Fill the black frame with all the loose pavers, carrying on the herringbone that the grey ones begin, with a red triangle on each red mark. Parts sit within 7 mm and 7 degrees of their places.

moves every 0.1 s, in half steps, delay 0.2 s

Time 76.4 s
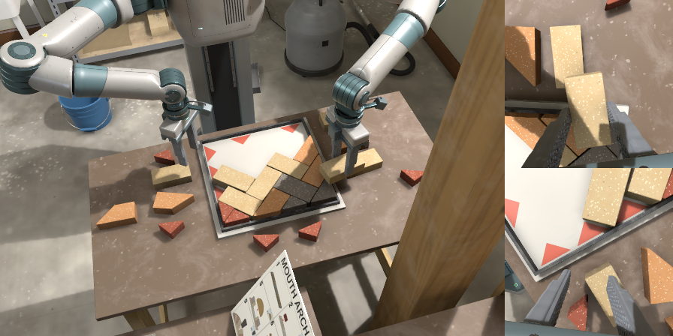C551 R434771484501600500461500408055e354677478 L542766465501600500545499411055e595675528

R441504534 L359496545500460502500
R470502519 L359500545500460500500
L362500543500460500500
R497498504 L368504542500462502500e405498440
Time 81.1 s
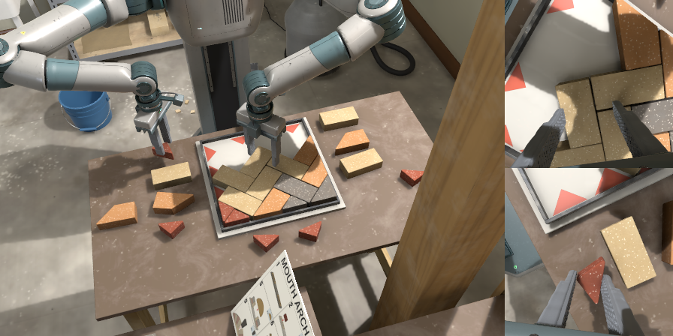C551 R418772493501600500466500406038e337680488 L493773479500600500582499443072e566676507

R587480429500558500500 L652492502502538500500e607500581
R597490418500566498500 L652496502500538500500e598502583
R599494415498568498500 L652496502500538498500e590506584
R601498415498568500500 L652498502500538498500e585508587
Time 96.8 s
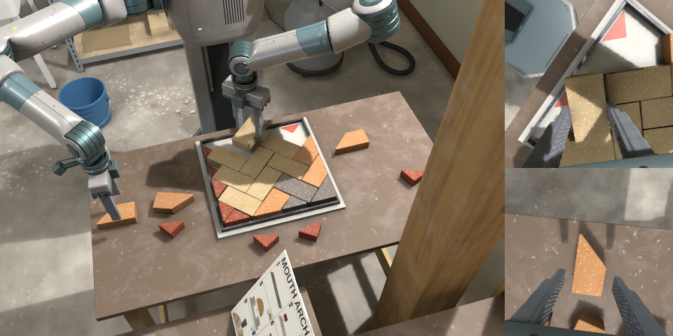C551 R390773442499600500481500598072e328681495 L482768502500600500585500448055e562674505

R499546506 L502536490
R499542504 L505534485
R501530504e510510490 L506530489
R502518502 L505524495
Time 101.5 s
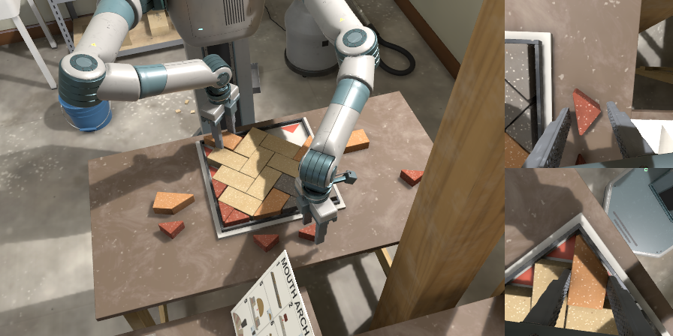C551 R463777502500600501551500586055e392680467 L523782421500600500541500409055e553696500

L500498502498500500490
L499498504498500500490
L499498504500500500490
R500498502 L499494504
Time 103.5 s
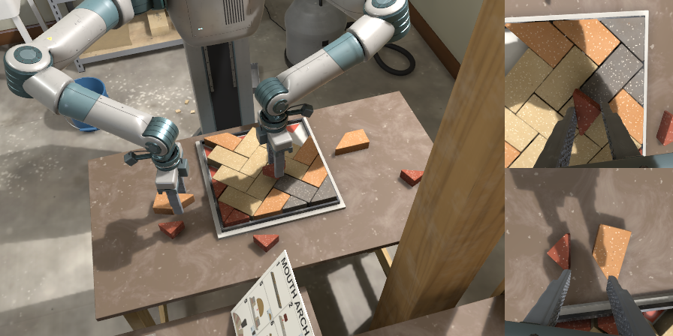C551 R433772439500600501501499600055e360678475 L498766466500600499532499405038e570678508

R486502467 L428502637502508500500
L428502635502508500500
R500498498 L431506630502506502500
L437508618502506502500e446504476
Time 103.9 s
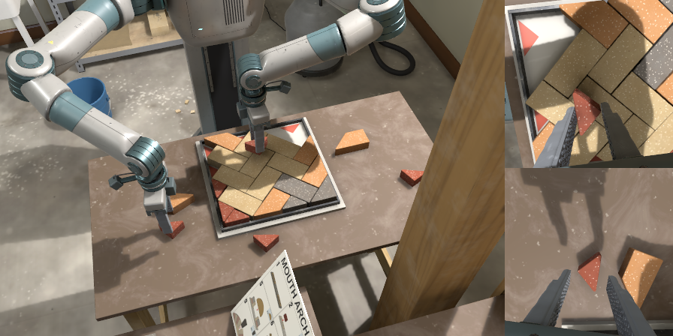C551 R427773428500600501491499600055e360681474 L486766488500600499528499404038e566675507

L452508593
L467506565502504500500
L483502536
hold
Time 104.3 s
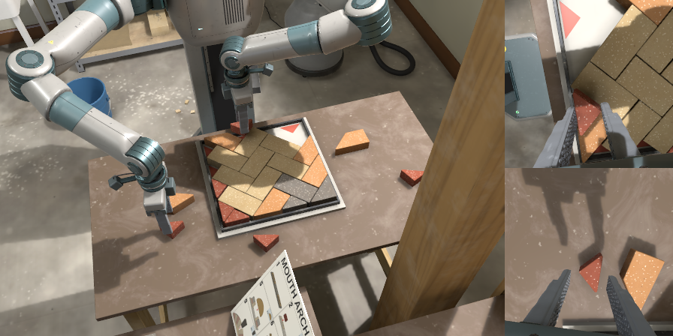C551 R427773428500600501491499600055e360681474 L476768507500600499524499403038e557675503

hold
hold
hold
R501516504 L500512500500502500500
R501534506498500500500 L501526496
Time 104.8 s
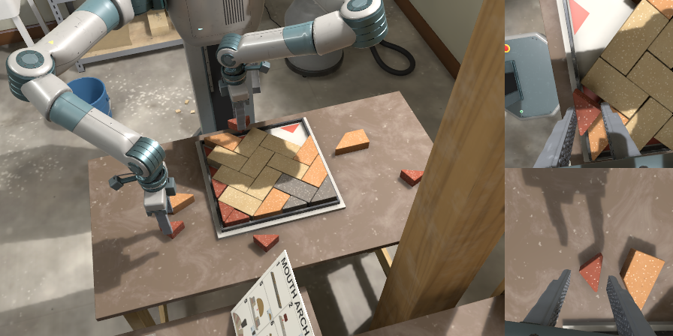C551 R427773428500600501491499600055e361681474 L474768510500600500524500403038e555675502

R501546506 L502536490
R499544504 L505534485
R500530502 L505530487500500500500
R502518502 L503526494
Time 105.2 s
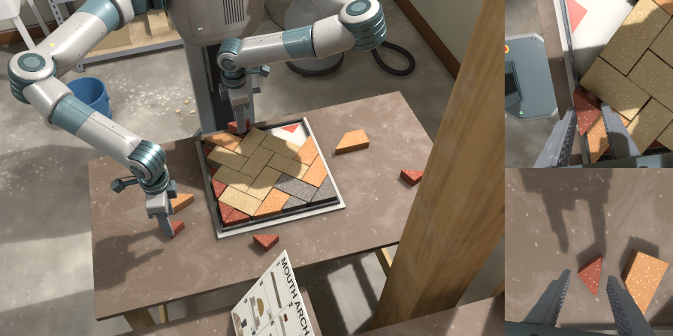C551 R427778428500600500491500600055e361683474 L474772509500600500523500403038e554678501

R502506502 L502520500
R502500502500498500460 L502510500500500500513
R500498502500498500460
R502498502500500500460
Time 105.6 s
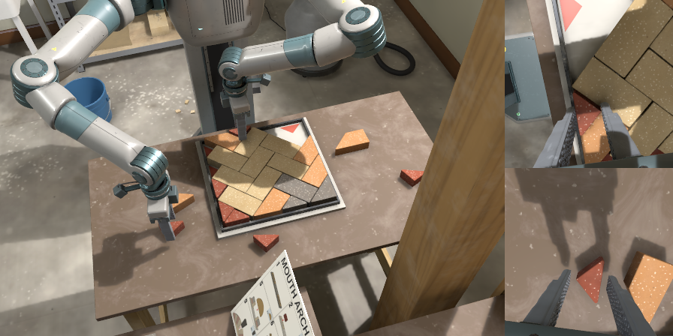C551 R427782428500600500491500600055e361686474 L475777507500600500523500403038e554682501

R502498502500500500490
R502498502500500500490
R502498502500500500490
R502494502 L502498502500500500521
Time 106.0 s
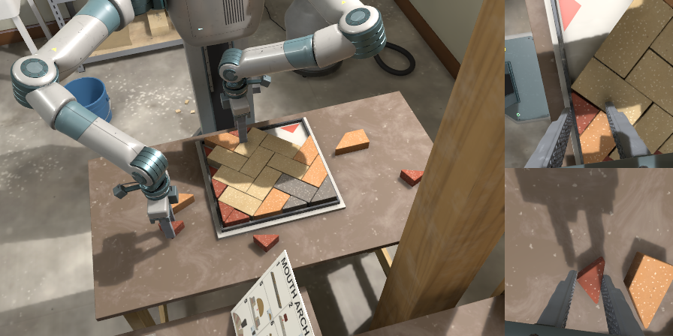C551 R427782428500600500490500600038e361686474 L475777507500600500523500403051e555683501

R502476502e502486500 L504490503
R502454502e500476502 L512482502
R503434507498498500500e497466504 L535474500
R505430515500492500500e497464506 L563472500
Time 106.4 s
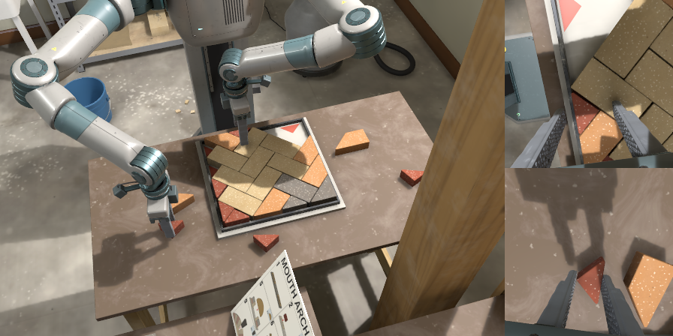C551 R427781428500600500490500600038e361685474 L475777507500600501523501403072e555683501

R512436535500476500500e494466509 L596474496e597474547
R519446561500458500500e488474508 L623478495e620478567
R529464593500436500500e484482511 L640484492e630484579
R537478617500418502500e489488506 L644490492e631494592
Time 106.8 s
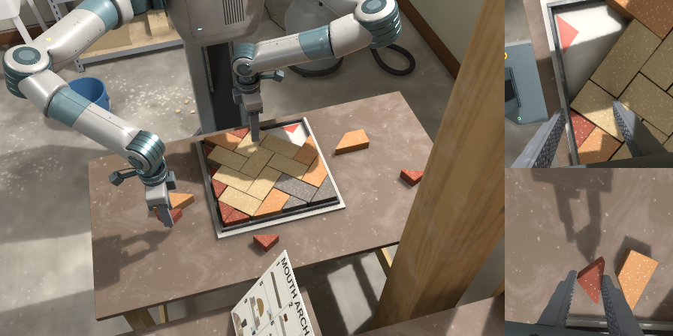C551 R428770431500600500483500598038e359679475 L486772506500600500523500403072e564679505

R540490634502406502500e498492502 L646496493e624498598
R543496638502402502500e507494497 L646498491e613500603
R543498638502402500500e515496495 L646500491e606502607
R545500641502400500500e524496490 L644500490e594506607
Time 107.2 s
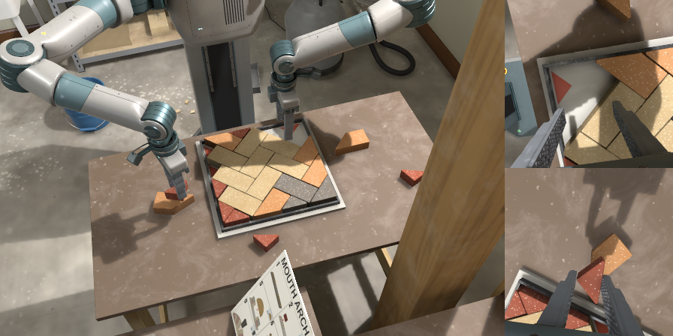C551 R434766451500600499439501579038e357675477 L511771504499600500523501403072e587676520

R543500640502400500500e535498486 L644500492e585508610
R543502638502402500500e548498481 L644500492e574510607
R541506632502406500500e557500478 L638504491e563512599
R536508621502414500500 L625506493e547512584
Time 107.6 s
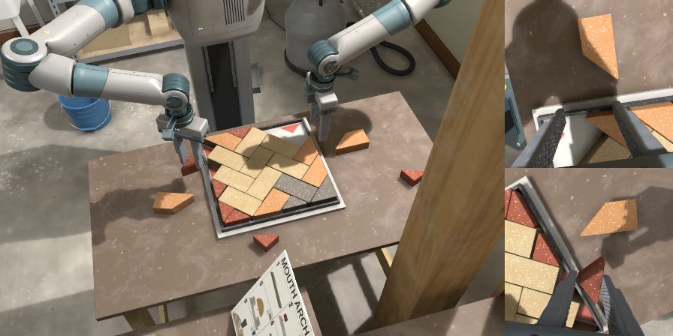C551 R442766474500600499405500531038e360674476 L536771502499600501523501403072e605677540

R527508595502434500500 L595506493
R518506564502454500500 L564502496
R508504534502476500500 L533500498
hold
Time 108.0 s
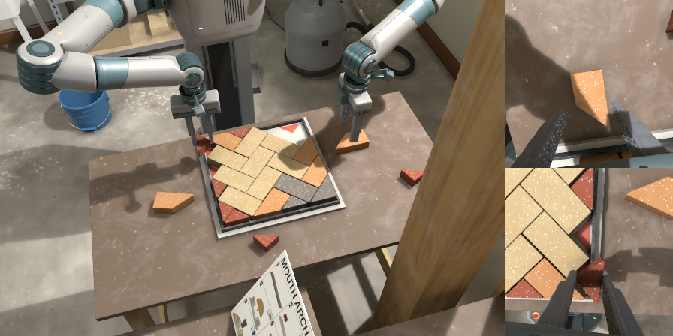C551 R448768493500600499401500483038e369674472 L556772501499600501523501403072e615679556

R499500506
hold
hold
hold
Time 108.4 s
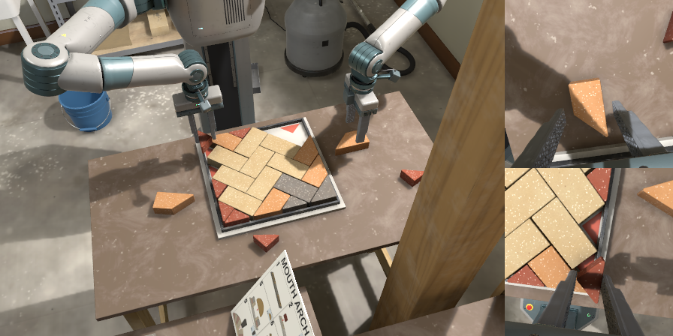C551 R449768496500600500403500476038e372675471 L559773501500600501523501403072e616680559

hold
R496498501 L496496501
L494496501
hold
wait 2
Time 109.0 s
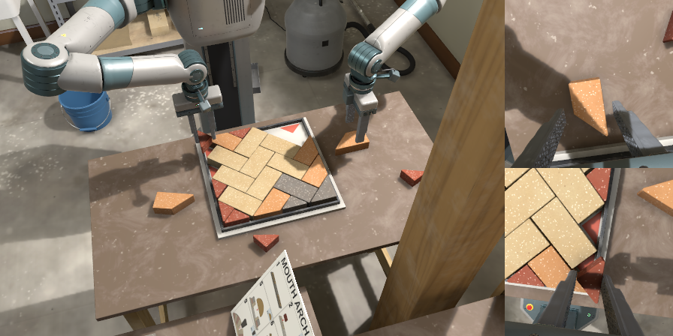C551 R448768496500600500403500476038e372675471 L559772501500600501523501403072e616679559

hold
R502508502496500501500 L499518504
R505520505494502501500 L501538506498498500500
R511530506494502501500 L501550506
R515532505 L501546504
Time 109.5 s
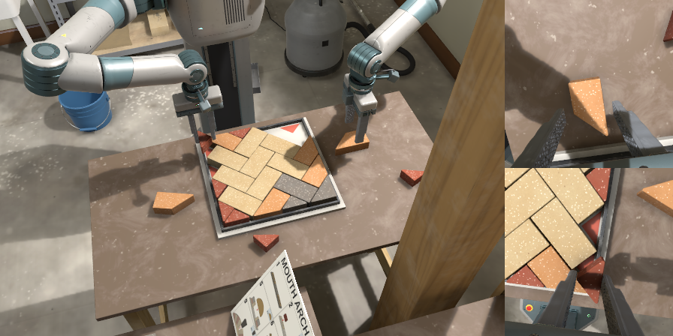C551 R449769496500600499403499476038e372675471 L559774501500600501523501403072e616680558

R512532502 L500532502
R506530503 L498520502
R500520502
R498510502500500500513 L498500502500500500460
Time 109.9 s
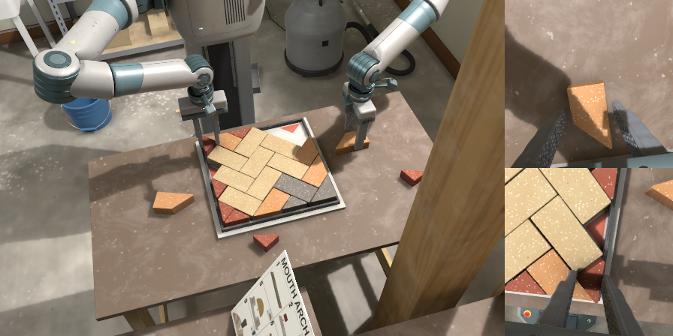C551 R451775497499600497403498477038e377679469 L559782501500600500524500403072e616684558

L498498502500500500460
L500498502500500500460
R500500502 L500498502500500500490
L500498502498500500490
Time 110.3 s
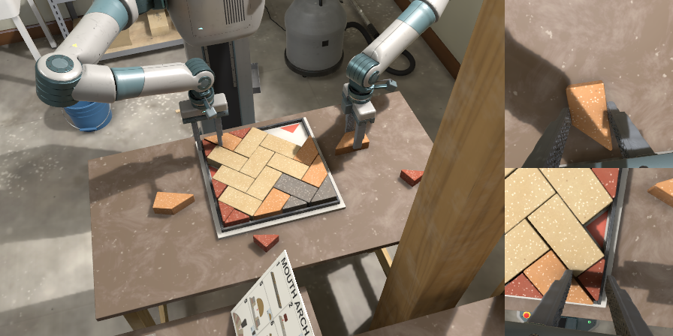C551 R451777497499600497403498477051e378681469 L559782501500600500524500403055e616685558

L500498502498500500490
R498496502498500500521 L498494502
R496490499498502500500 L498476502
R495482495500508500500 L498454502500502500500e498474502
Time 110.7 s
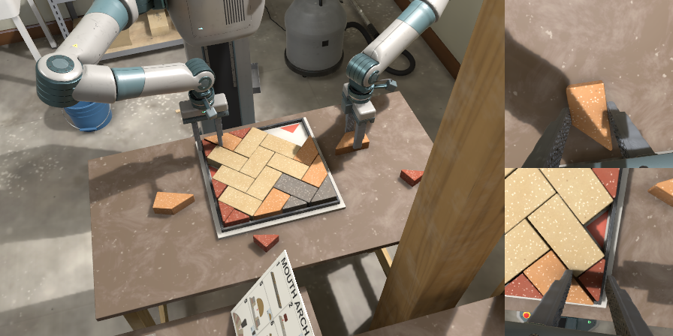C551 R451777497499600497403498477051e378681469 L559782501500600500524500403055e616685558

R485474481500526500500e474480507 L496434501500504500500
R474472463500548498500e457480514 L491428502500508500500
R460476440500574498500e435484520 L481434505500526498500
R452480422502592498500e424494525 L468444506500548498500
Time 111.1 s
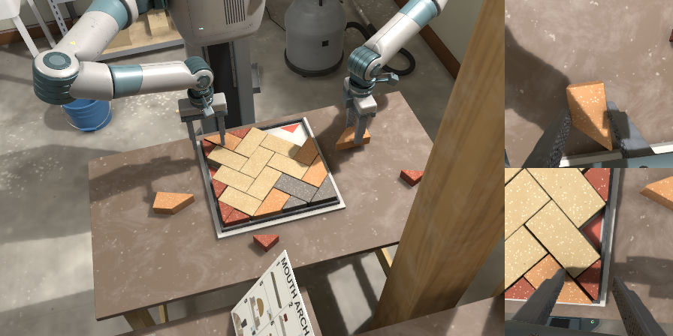C551 R450774495499600497401498485072e377680469 L559775501500600499522500403055e616681559

R446486410502604498500e422500526 L451462509500576498500
R444490408502610498500e430504526 L439478509500596500500
R444496408500612498500e436508525 L430490513502610500500
R444498408500612498500e443508524 L428496513502614500500
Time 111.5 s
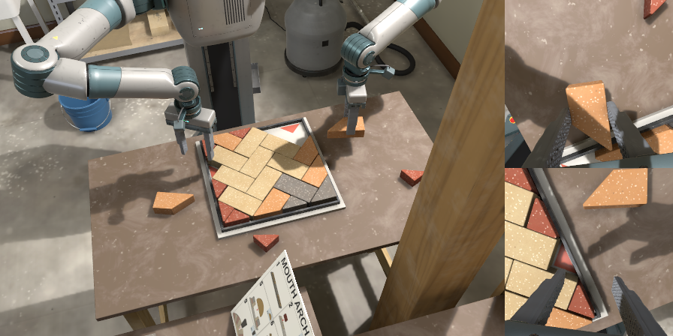C551 R442771481498600499408499539072e365677473 L554767502501600499491499400055e615676558

R444500408498610498500e453508522 L430496515500616500500
R444500408498608498500 L430498513500616500500
R447504413498604500500 L430496515500616500500
R452504420498596500500 L430496513500616500500e464494444
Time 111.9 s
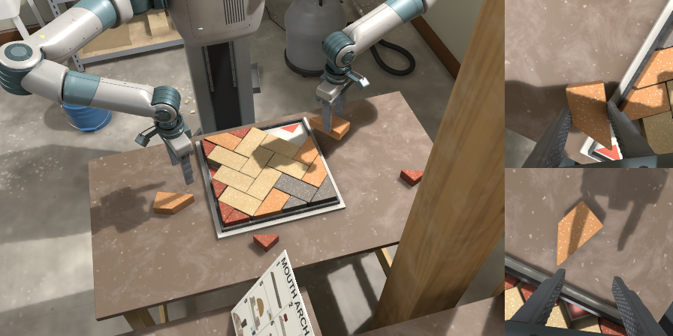C551 R433771465499600501452499588072e354678478 L542766504500600500430500428055e610675550

R463506438498574500500 L428498513500616500500e458492441
R475504459498550500500 L430502513500614500500e456494441
R487502481498526500500 L432506514500610500500e456500443
L441506513500600500500e461502450
